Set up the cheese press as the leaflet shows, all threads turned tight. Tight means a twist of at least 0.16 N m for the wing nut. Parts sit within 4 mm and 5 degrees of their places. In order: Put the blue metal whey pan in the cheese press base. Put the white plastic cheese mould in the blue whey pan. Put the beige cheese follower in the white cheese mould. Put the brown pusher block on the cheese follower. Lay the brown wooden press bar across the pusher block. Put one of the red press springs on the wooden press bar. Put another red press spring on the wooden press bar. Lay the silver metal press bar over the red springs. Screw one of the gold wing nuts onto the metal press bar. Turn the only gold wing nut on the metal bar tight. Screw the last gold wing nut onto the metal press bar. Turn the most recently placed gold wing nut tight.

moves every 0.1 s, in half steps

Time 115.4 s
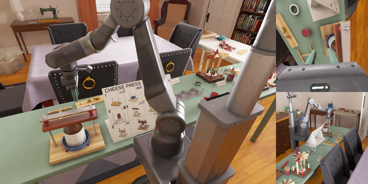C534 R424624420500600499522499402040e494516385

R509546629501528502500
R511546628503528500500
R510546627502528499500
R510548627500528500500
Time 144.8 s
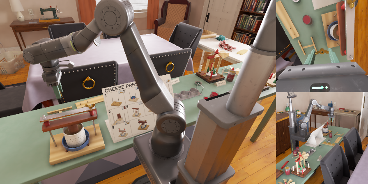C534 R404617412500600500524500403044e484521383

R481452378
R481458388
R484470404
R490488429
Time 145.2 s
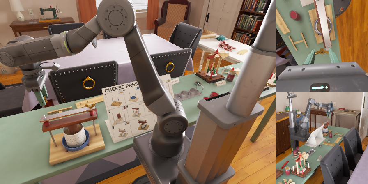C534 R400608388500600500524500403044e486519374

R494504456
R498510478
R499506493
hold
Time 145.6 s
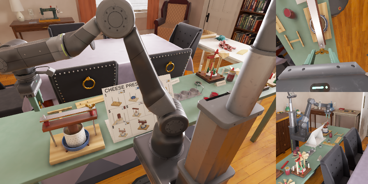C534 R399609382500600500524500403044e486520371

hold
hold
hold
hold
R501500502
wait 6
R504508502
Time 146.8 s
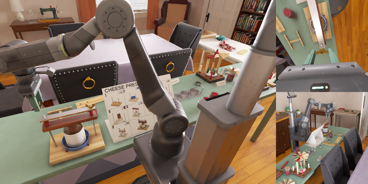C534 R399610382500600500524500403044e486520371

R504520502
R503534500
R503540500
R503534500
